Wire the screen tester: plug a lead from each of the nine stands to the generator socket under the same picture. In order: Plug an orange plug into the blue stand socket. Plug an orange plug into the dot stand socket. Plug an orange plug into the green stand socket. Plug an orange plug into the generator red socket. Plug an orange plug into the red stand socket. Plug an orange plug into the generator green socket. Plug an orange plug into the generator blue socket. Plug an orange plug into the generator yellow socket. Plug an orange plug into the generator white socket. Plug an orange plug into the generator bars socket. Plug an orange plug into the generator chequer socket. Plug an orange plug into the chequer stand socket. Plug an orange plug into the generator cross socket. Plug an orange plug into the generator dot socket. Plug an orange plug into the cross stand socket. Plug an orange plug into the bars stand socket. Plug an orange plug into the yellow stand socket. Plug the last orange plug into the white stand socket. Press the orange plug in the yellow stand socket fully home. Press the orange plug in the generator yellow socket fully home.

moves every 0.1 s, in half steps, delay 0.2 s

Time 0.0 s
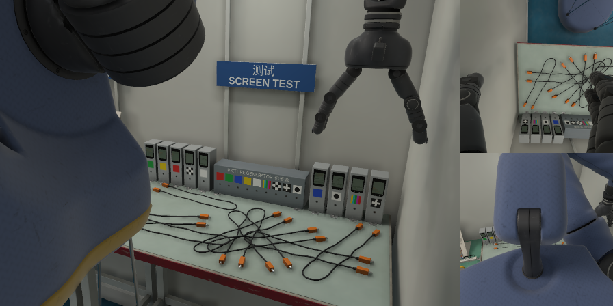C517 R563535418500600500409500541152t500408677i515590678m485590678e478403472

R496498499
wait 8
Rt500501500i500499500m500499500
R496496494t500509500i500491500m500491500
R495496492t500512500i500488500m500488500
Rt500511499i500489499m500489499
Rt500508499i500490499m500490499
Rt500507500i500489500m500489500
Rt500506500i500488500m500488500
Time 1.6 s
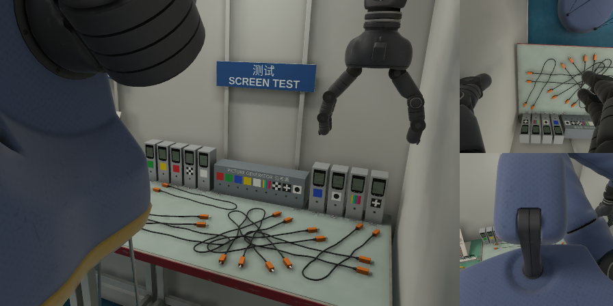C517 R563535417500600500409500541131t500422676i515575678m485575678e479402472

Rt500506500i500488500m500488500
Rt500507500i500488500m500488500
R494494498t500508500i500488500m500488500
Rt500508500i500488500m500488500
R494494498t500509500i500488498m500488498
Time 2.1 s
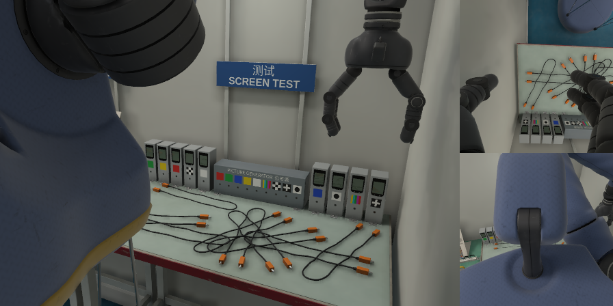C517 R563535417500600500409500541102t500433677i515557678m485557678e478402472

Rt500509500i500488492m500488492
Rt500510500i500488487m500488487
Rt500510500i500488485m500488485
Rt500510498i500489490m500489490
Rt500512490i500489495m500489495e508520513
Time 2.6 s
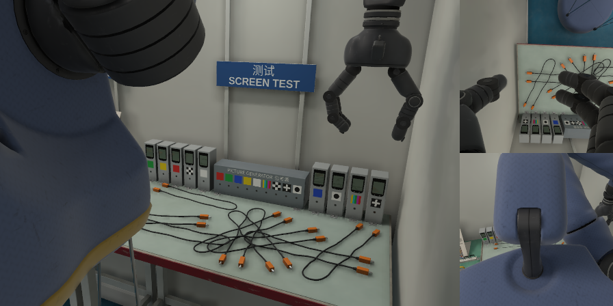C517 R563535417500600500409500541067t500447677i515537665m485537665e478402472

Rt500512485i500491498m500491498e509540529
Rt500511485e511550536
Rt500510491i500494500m500494500e514552537
Rt500508496i500496500m500496500e515554535
R497498497t500507499e516556533
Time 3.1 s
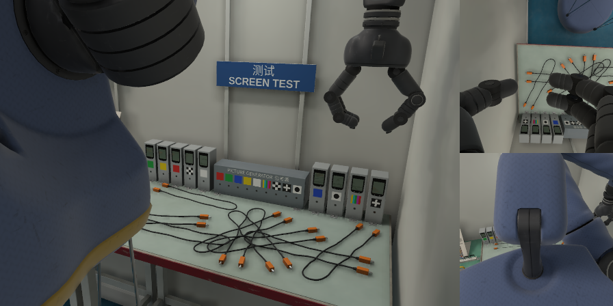C517 R562535417500600500409500541038t500464661i515525660m485525660e478408476

Rt500505500e516556531
Rt500507500e515542523
Rt500504499i500499499m500499499
Rt500501500i500499500m500499500
Rt500501499i500498499m500498499
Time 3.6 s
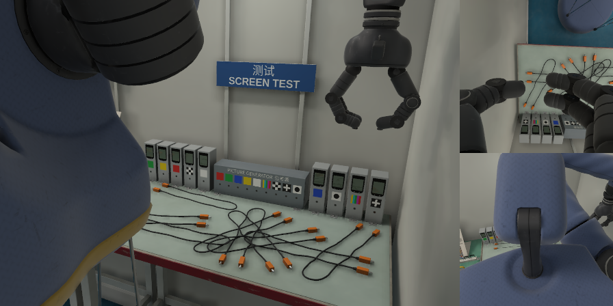C517 R563535417500600500409500541024t500475658i515522660m485522660e481422485

Rt500503499i500497499m500497499
Rt500502500i500501500m500501500
hold
Ri500502501m500502501 B499504501
B497514503
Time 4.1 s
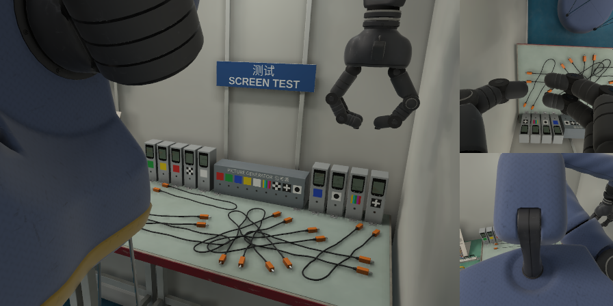C517 R562535417500600500409500541021t500477658i515521659m485521659e481422484

B495525506
B494536509
B492546511
B490553512
B488559514
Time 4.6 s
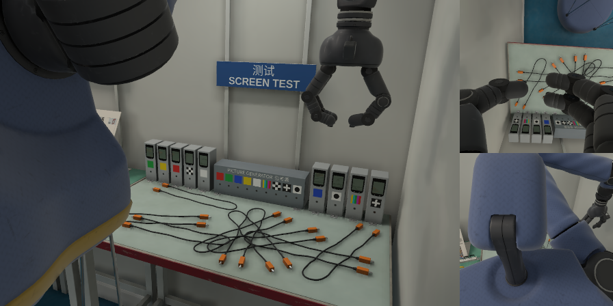C517 R546535425500600500408500538022t500477658i515522660m485522660e461421490

B488563515
B487565515
B487564515
B488561515
B489556514
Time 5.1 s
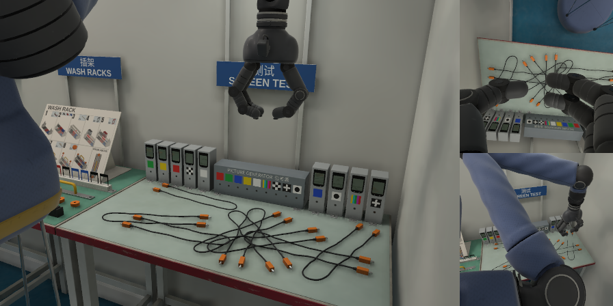C517 R509535440500600500406500533022t500477658i515522660m485522660e422422500

B491549512
B493541510
B494531508
B496520505
hold
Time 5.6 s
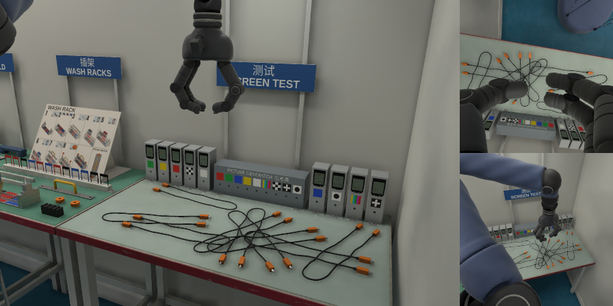C517 R481535450500600500404500529022t500477658i515522660m485522660e393422506

hold
hold
hold
hold
hold
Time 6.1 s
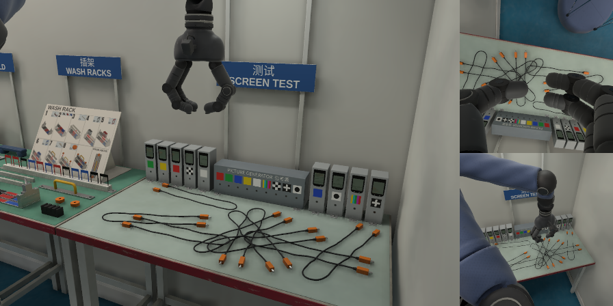C517 R481535450500600500404500529022t500477658i515522660m485522660e391422507

R502486505e504480489
R519480513500502500500e509466480
R539500529502506501500e528476487
R553528542503512499500e547482487
R563552555504518499500e562490493
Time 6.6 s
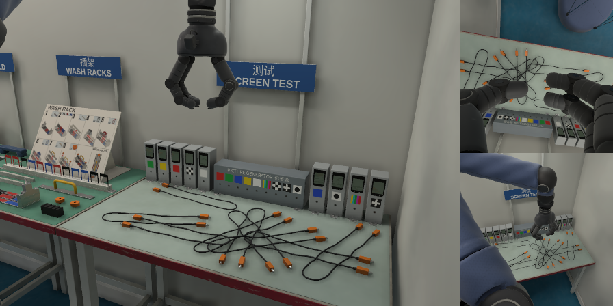C517 R484533454500600501405500531022t500477658i515522660m485522660e392416504

R566566560505522498500e570516506
R566576558505522498500
R563578555506522496500
R562580552508522496500
R560582551508522496500
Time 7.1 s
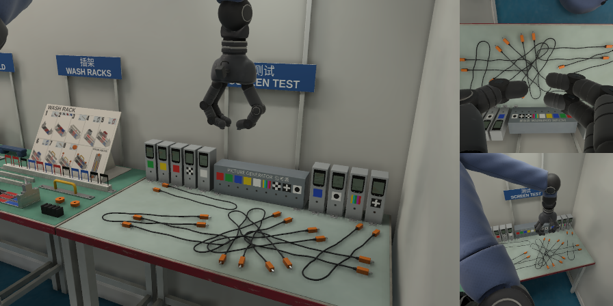C517 R502552469500600503412498548022t500477658i515522660m485522660e410422506

R561584550508522496500e569558514
R559586549506522496500e568560512
R559588549505522498500
R556588550507522498500
R555590548508522496500
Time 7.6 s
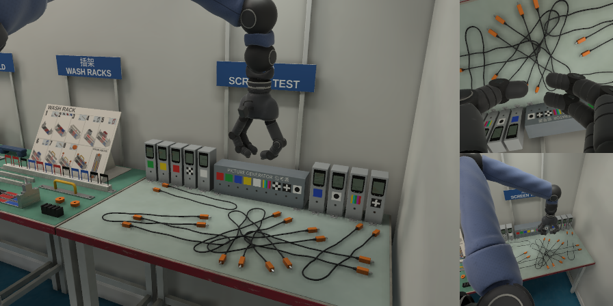C517 R519576484502600507424497565022t500477658i515522660m485522660e427437510

R554590545506522496500
R552592544506522496500
R549592541508520496500
R545588535505514498500e547588504
R538580531503506497500
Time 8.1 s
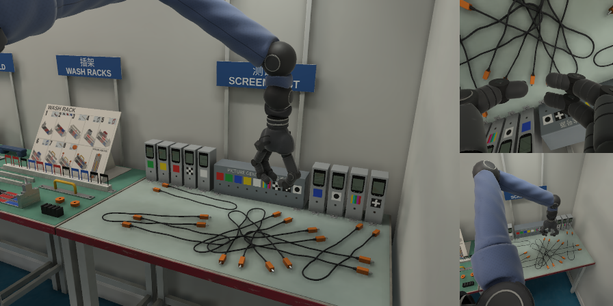C517 R534601497504599511438494578022t500477658i515522660m485522660e442455511

R528572523
R520560516
R512546509
R503534503
R499516502
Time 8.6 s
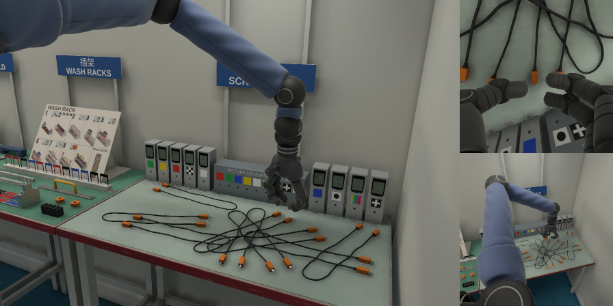C517 R542620504505599512440493580022t500477658i515522660m485522660e449472511

hold
hold
R499496497500502500500
hold
R498500499
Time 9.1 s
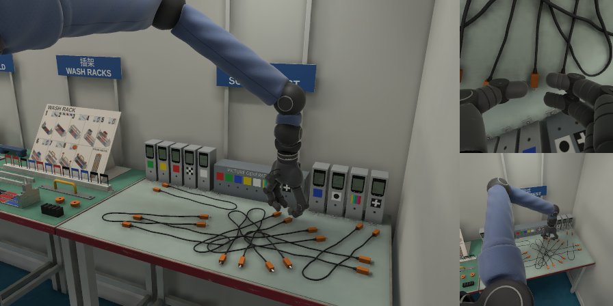C517 R542622504506599512441493580022t500477658i515522660m485522660e450473511

R496504499
R496506499
R496506499
R496508499
R496508501
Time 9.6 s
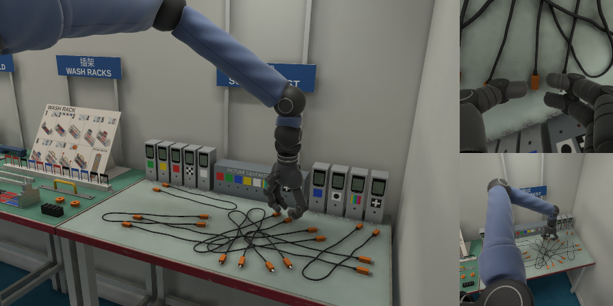C517 R542624504506599512441493581022t500477658i515522660m485522660e450475512

R496508501
R496506499
R496508499
R496508499
R496508499500502500500
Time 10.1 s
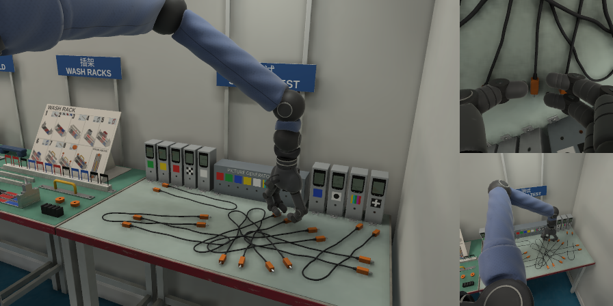C517 R542627504506599512441493580022t500477658i515522660m485522660e451477512

R496508499
R498506499
R499504497
R499502497
R499504497
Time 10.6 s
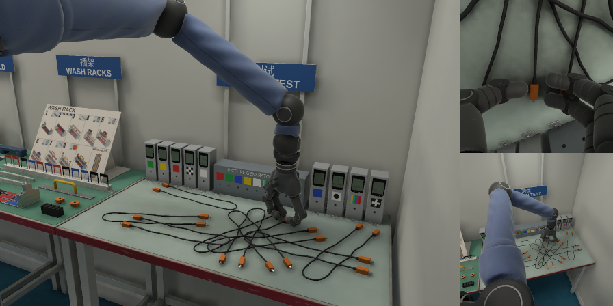C517 R542630504506599512442493581022t500477658i515522660m485522660e451479512

R498504499
R498502499
R498502499
R497502497
R498496499
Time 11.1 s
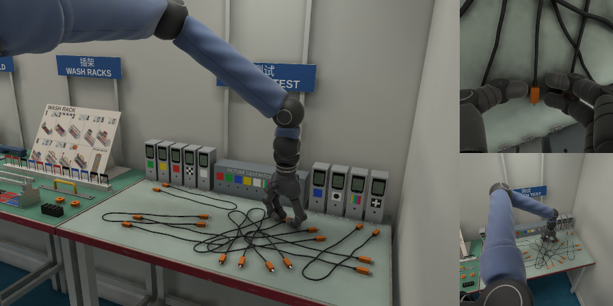C517 R542632504506599512442493581022t500477658i515522660m485521660e452480512

hold
R498496499
hold
hold
hold
hold
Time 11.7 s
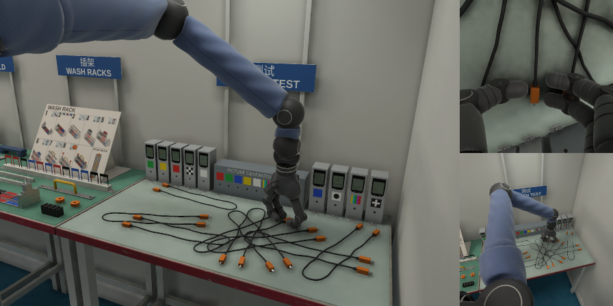C517 R542632504506599512442493581022t500477658i515522660m485521660e452480512

R498498499501500498500t500505500i500495500m500495500
R500498500
R500498500t500505500i500495500m500495500
R500500500502500501500t500503500i500495500m500495500
Rt500503500i500495500m500495500
Rt500503500i500495500
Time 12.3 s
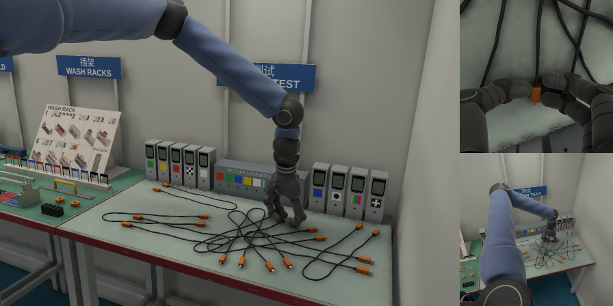C517 R542632504506599513442493581011t500483658i515516660m485516660e452480511

Rt500498500i500495500m500501500
Ri500495500
Ri500494500
R499500497t500501500i500499500
Rt500508496i500495497m500494498
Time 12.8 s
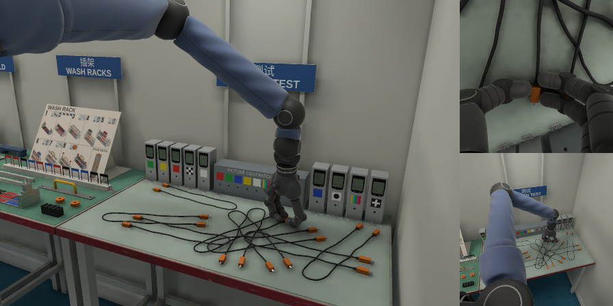C517 R542632505506599514442492581009t500481659i515510660m485516660e452480511

Rt500516491i500490493m500488494
Rt500519488i500486491m500484492
Ri500485491
Rt500518489
Rm500485493
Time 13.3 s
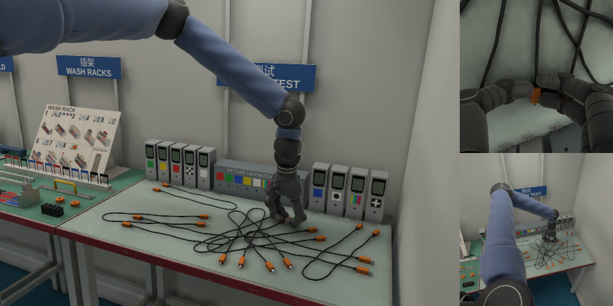C517 R542632504506599514442492581004t500484658i515509659m485514659e453480511

Rt500519488
hold
hold
R498498499
R499484497498496499500
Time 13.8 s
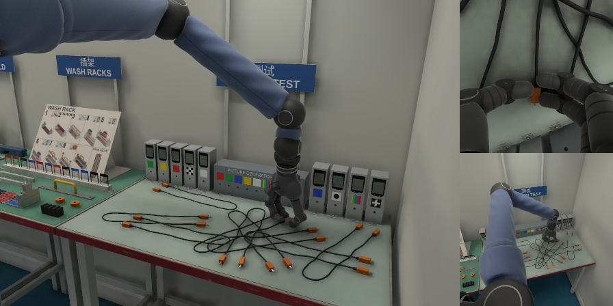C517 R542632504506599514442492581004t500485658i515509659m485514659e453480511

R505464498497490497500
R521442495498474495500t500516490i500487493m500487493
R537430492496458494500t500514492i500489494m500489495
R566444494493446495500t500515491i500488493m500488494
R582468502493444495500t500517490i500486492m500486493
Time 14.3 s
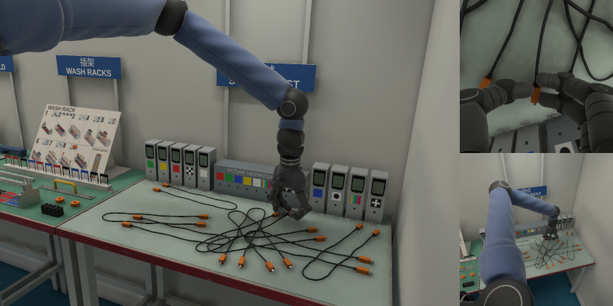C517 R547622504507599513427496569004t500485658i515509660m485514659e452476511

R576500515495454496500t500518488i500485491m500485492
R556518529498466495500t500519488i500484491m500484492
R530522528499482496500
R513516522
R502508511t500518488i500485491
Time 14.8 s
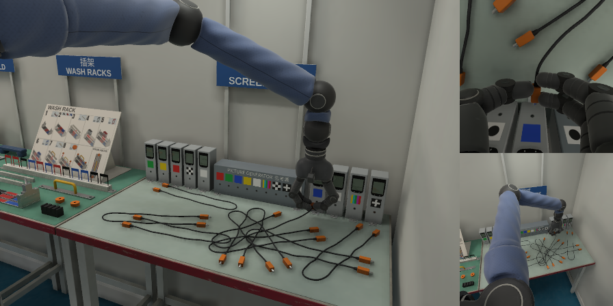C517 R564622508505599510407501537004t500485659i515509660m485514660e463485506

Rt500515491i500487493m500487494
R498496499t500514491i500488493m500488494
hold
hold
hold
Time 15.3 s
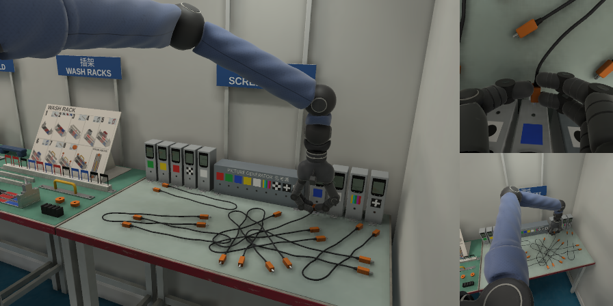C517 R565624510506599511407501538004t500485659i515509660m485514660e463487506

R497494501
R501494504500498500500
R504494508
R504496508
R503496510499500502500
R503494510497498501500
R501494509
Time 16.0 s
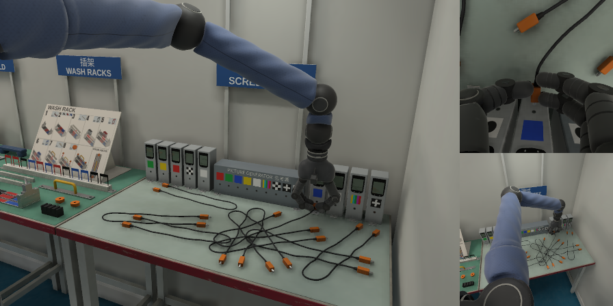C517 R566623512506599511407501537004t500485659i515509660m485514660e464487505

R501494509
R502494507
R502496505
R501496504
R501496504
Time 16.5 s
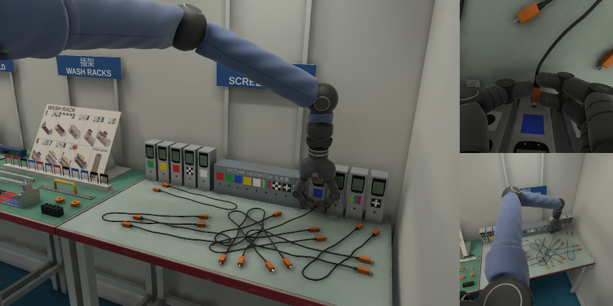C517 R567623515505599510407501536004t500485659i515509660m485514660e465487505

R500496506
R499496504
R499496504t500516491i500487493m500487494
R500496506t500517489i500486492m500486492
R502496507t500519488i500484491m500484492
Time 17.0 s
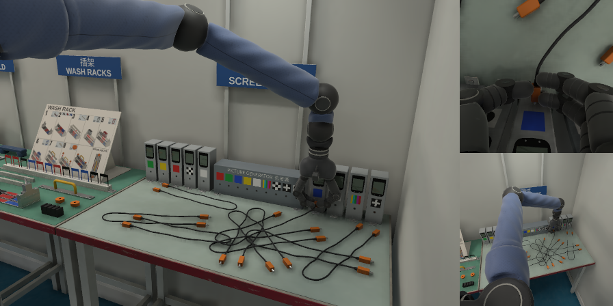C517 R568623516505599510407501536004t500485659i515509660m485514660e465487505

R497496497t500520487i500483490m500483491
hold
R497496497
hold
hold
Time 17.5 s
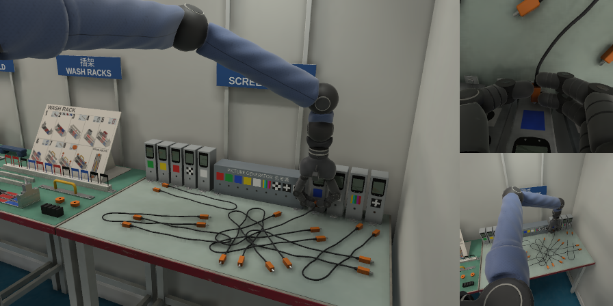C517 R568623516505599510407501536004t500485659i515509660m485513660e465487505

hold
R499496502t500518488i500485491m500485492
R501496504t500515491i500488494m500488494
R501496509t500516490i500487493m500487493
R502496511t500518488i500485491m500485492
R504496512t500520487i500484490m500484491
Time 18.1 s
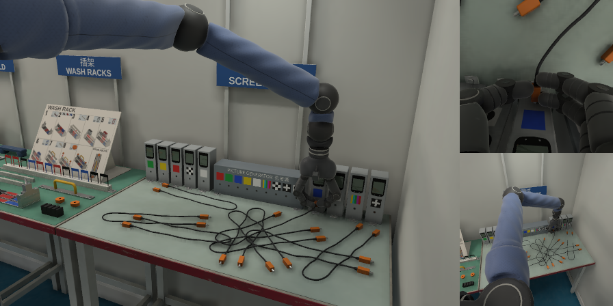C517 R568623516505599510407501536004t500485659i515509660m485513660e466487504

R503496514t500520486i500483490m500483490
hold
hold
hold
hold
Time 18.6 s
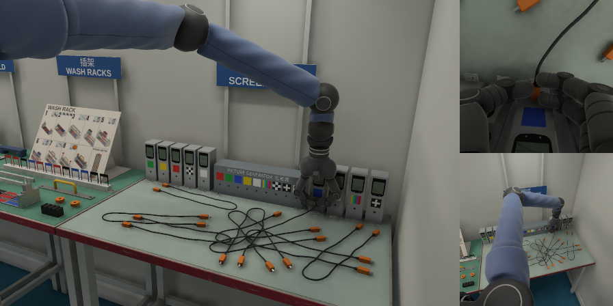C517 R568623518505599510407501536004t500485659i515509660m485513660e466488504

R499496502
R498496499
R497496497
hold
Rt500519487i500484491m500484491
Rt500516490i500487493m500487493
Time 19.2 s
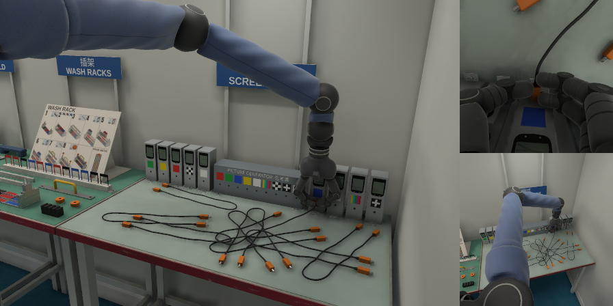C517 R568623518505599510407501536004t500485659i515509660m485513660e466487504

Rt500515490i500488493
Rm500488494
Rt500515491
Rt500510493i500494495m500493495
Rt500500497i500505498m500501498
Rt500493499i500512500m500507500
Rt500492500i500512500m500508500
Rt500493501i500510501m500508501
Rt500497500i500504500m500503500
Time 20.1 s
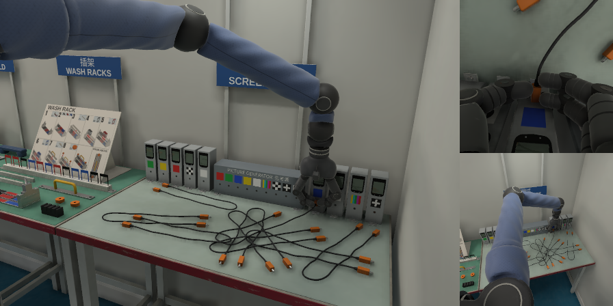C517 R568623518505599510407501536009t500483658i515513659m485516659e466488504

hold
R497494497
R495484490500506500500
R492472482502512501500
R489466464502526501500
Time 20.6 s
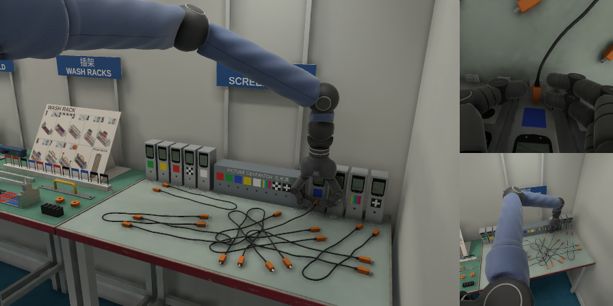C517 R568622517505599510407501538023t500477658i515522660m485522660e466486505

R487466447503542503500
R485470429503554503500
R484480415503562503500
R483494411505564504500
R485504412505562504500
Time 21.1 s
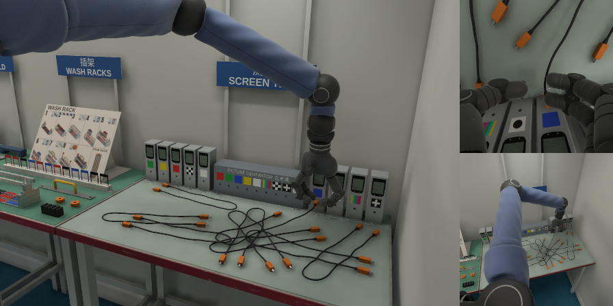C517 R565615501507599511430497572023t500477658i515522660m485522660e465475504

R489514419503558503500
R490522435501550503500
R491528448500534500500
R493532461500518500500
R494530476
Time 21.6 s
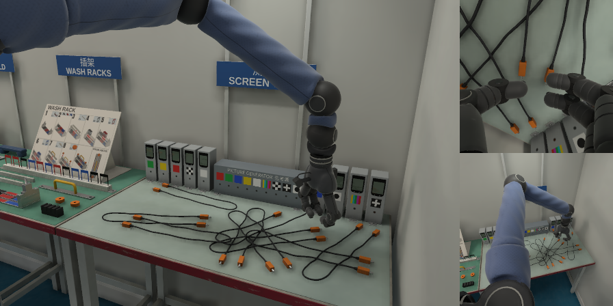C517 R563620482510599510472493596023t500477658i515522660m485522660e470471500

R498522489
R498510495
hold
hold
hold
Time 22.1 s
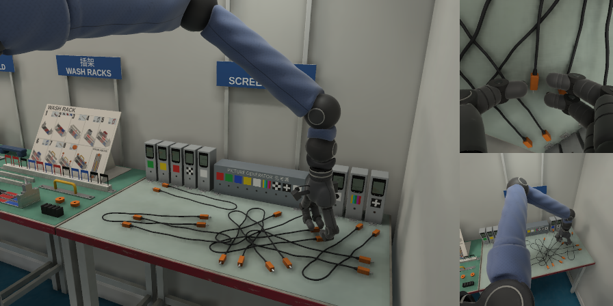C517 R563626479510599510475493596023t500477658i515522660m485522660e472474500

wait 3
R500496500
hold
hold
R497496497
R497498497t500506500i500496500m500496500
R492508497500502500500i500495500m500495500
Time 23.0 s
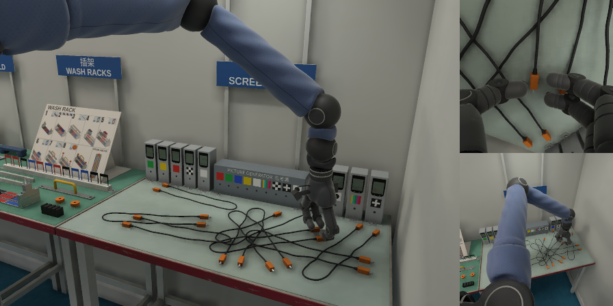C517 R563626479510599510474493596023t500477658i515522660m485522660e472475500

R489518496500504500500m500495500
R491522497t500503500i500495500m500495500
R494520498501502498500t500502500i500495500m500495500
R496512499t500503500i500495500m500495500
R496504499500502500500t500503500i500495500m500499500
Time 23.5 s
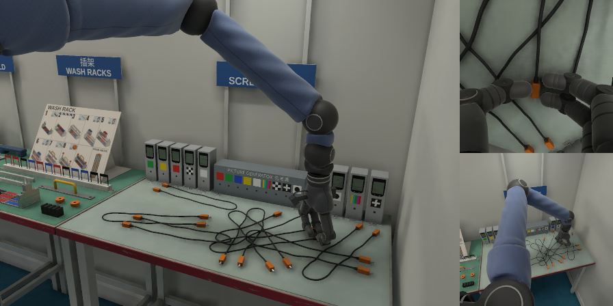C517 R562631478510599510477493597009t500483658i515515660m485515660e472478500

Rt500498500i500495500m500501500
Ri500495500
Rt500499500i500500499
Rt500508496i500496497m500494497
Rt500515492i500491494m500488494
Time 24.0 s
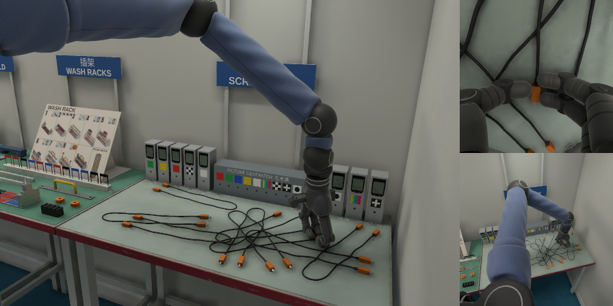C517 R561632478510599509477493597008t500482658i515510660m485515660e472478500

Rt500519489i500486492m500484492
Rt500518489
Ri500486492
Rt500518488i500485492
Rm500484492
hold
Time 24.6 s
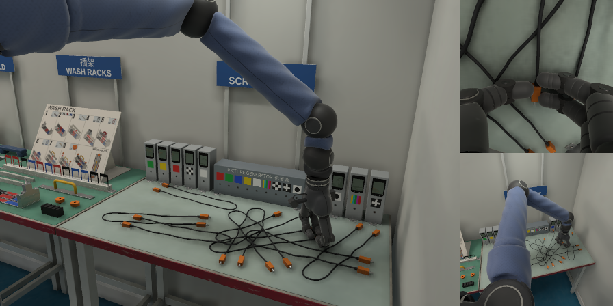C517 R561632478510599509477493597004t500485658i515510659m485514659e472478500

hold
R498482499
R500466500500496500500
R504450506499480497500
R510440514499460497500
R525436532497444497500
R537442550496436499500
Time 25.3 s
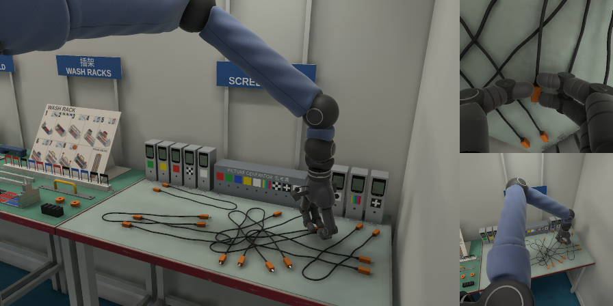C517 R563623480510599510463494593004t500485658i515509659m485514660e470474501

R545466563496432499500
R550488567497432497500
R545508565497436497500
R534518559499444497500
R524524551501462498500
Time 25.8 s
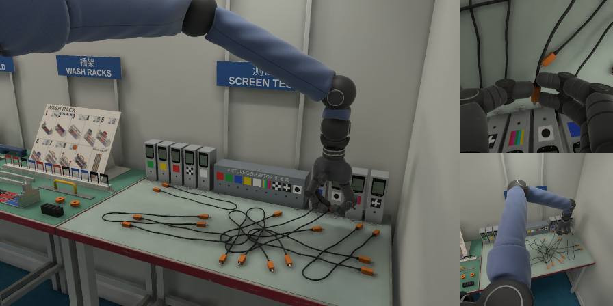C517 R575616496505599511416499554004t500485658i515509660m485514660e473481499

R519524541501480498500
R513522530501492498500
R507516522
R502506511
hold
